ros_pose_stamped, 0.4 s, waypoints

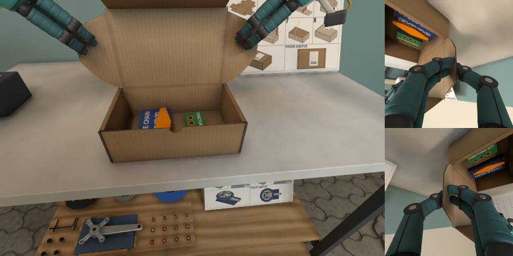R 563 -173 956, 39 51 -77, -80 60 -1, 0, tips 0 -9 145, 12 4 145, -12 7 147. L 569 130 956, 38 -52 -77, 81 59 0, 0, tips 0 13 144, 12 1 143, -12 -4 147. Base. Head -8 39. Camera 193 -12 1046, 77 -11 -63, -14 -99 0
right_pose: {position: {x: 0.5628, y: -0.1728, z: 0.9562}, orientation: {x: -0.422, y: 0.839, z: 0.151, w: 0.308}}
right_gripper: {position: 0.0000}
right_thumb: {thumb_x: 0.0000, thumb_y: -0.0088, thumb_z: 0.1449}
right_index: {index_x: 0.0115, index_y: 0.0040, index_z: 0.1446}
right_middle: {middle_x: -0.0115, middle_y: 0.0071, middle_z: 0.1471}
left_pose: {position: {x: 0.5691, y: 0.1304, z: 0.9561}, orientation: {x: 0.427, y: 0.837, z: -0.154, w: 0.305}}
left_gripper: {position: 0.0000}
left_thumb: {thumb_x: 0.0000, thumb_y: 0.0132, thumb_z: 0.1442}
left_index: {index_x: 0.0115, index_y: 0.0007, index_z: 0.1432}
left_middle: {middle_x: -0.0115, middle_y: -0.0038, middle_z: 0.1468}
base: {forward: 0.0000, left: 0.0000, turn_left: 0.000}
head: {pan: -0.142, tilt: 0.679}

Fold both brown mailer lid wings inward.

right_pose: {position: {x: 0.5505, y: -0.1653, z: 0.9563}, orientation: {x: -0.285, y: 0.888, z: 0.104, w: 0.346}}
right_thumb: {thumb_x: 0.0000, thumb_y: 0.0151, thumb_z: 0.1304}
right_index: {index_x: 0.0115, index_y: -0.0111, index_z: 0.1364}
right_middle: {middle_x: -0.0115, middle_y: -0.0144, middle_z: 0.1359}
left_pose: {position: {x: 0.5570, y: 0.1222, z: 0.9550}, orientation: {x: 0.296, y: 0.886, z: -0.109, w: 0.341}}
left_thumb: {thumb_x: 0.0000, thumb_y: -0.0079, thumb_z: 0.1322}
left_index: {index_x: 0.0115, index_y: 0.0120, index_z: 0.1371}
left_middle: {middle_x: -0.0115, middle_y: 0.0193, middle_z: 0.1337}
base: {forward: 0.0001, left: 0.0001, turn_left: 0.000}
